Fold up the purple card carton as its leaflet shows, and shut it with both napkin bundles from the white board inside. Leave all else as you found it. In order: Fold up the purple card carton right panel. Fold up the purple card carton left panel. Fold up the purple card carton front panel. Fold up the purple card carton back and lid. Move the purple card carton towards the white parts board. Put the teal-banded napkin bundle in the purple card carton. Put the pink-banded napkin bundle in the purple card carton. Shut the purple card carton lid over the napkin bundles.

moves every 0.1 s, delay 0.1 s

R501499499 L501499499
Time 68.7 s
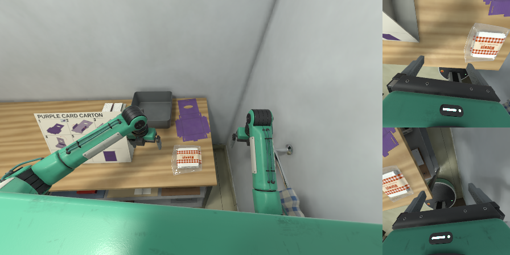C554 R562675346500600500600500492110e562653259 L446673344500600499600500492110e376623285

B504502506
B515506521
L499500500 B527512538
B535516549
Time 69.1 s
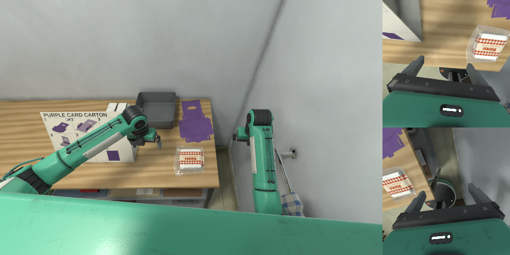C554 R561675348500600500600500493110e561653259 L446672346499600500600501492110e376624288

B536517551
B530514542
B517508526
hold
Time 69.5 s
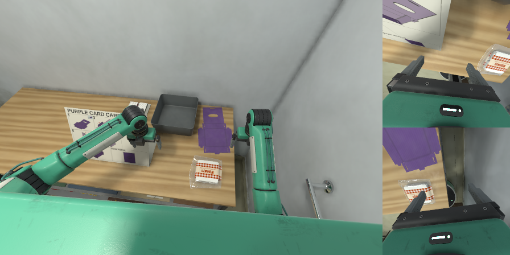C554 R562675345501600499600499493110e564653255 L447673343500600499600500492110e378623282

hold
hold
hold
hold
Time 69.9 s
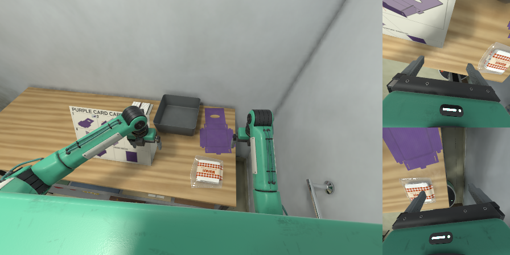C554 R561675347500600500600500492110e561653261 L446672345500600500600500492110e375624286

R498500502
hold
hold
hold
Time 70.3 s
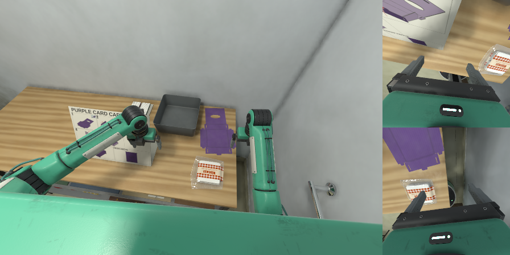C554 R562675346500600499600500493110e562653259 L446673344500600499600500492110e376623284

hold
R502499512500500500460 L522497504500507500460
R504497523500499499460 L543493509500514500500
R507497528500499499460 L553492513500517500500
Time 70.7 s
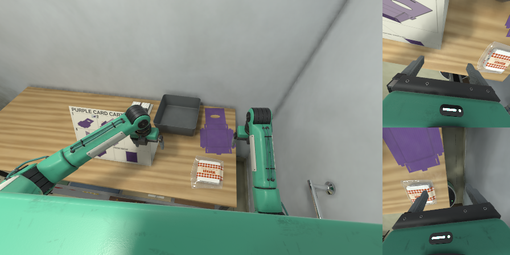C554 R562674350501600500600499493087e562653261 L453672346500600499599500486099e379624287

R508498527500499499460 L552494515500517500500
R506496526501499500460 L550496518501517500500
R504495525501498500464 L548498522501517500500
R504496525 L546500524500517500500
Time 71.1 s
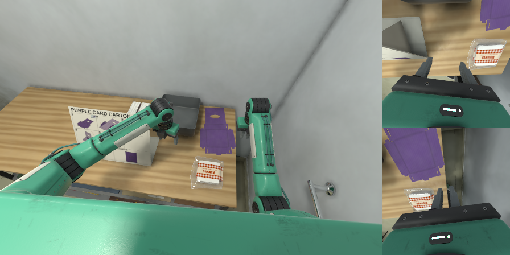C554 R564674361502600499600498495007e563648271 L473670353500600499592500461070e395626300

R505497526500499499500 L545500526500517500500
R505497527500499499500 L545500528501517499500
R505496527501499499500 L545501528501516499500
R505496526501499499500 L545501527501516500500
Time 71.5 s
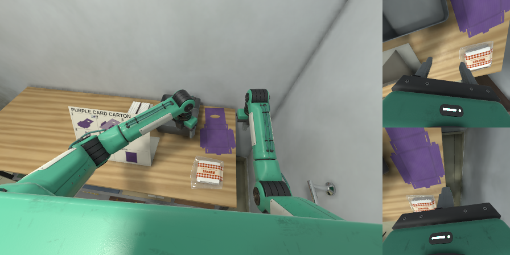C554 R566673373503600499600497497000e565643282 L493671365500600499579500439070e414624312

R505496526501499499500 L545500526501517500500
R505496526501499499500 L545500527501517500500
R505496525501499499500 L543500527501516499500
R504497521500499499500 L540499526501515499500
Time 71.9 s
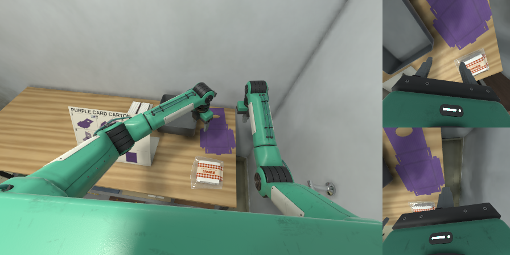C554 R568672385504600500600496498000e566636292 L512672377499600499562500422070e435617321

R503497516 L535497523501513499500
R501497508 L521497513501508500500
R500497502501499500500
R498498498 L498499499
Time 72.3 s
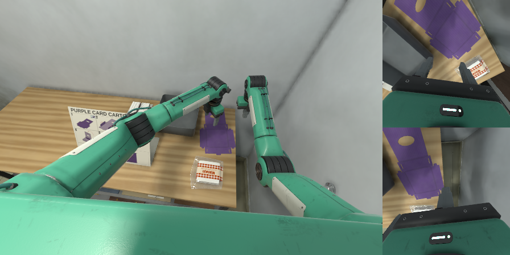C554 R569671390505600499600495499000e566630298 L524672384499600500549500413070e453608324

L497499499500500499500
hold
hold
hold
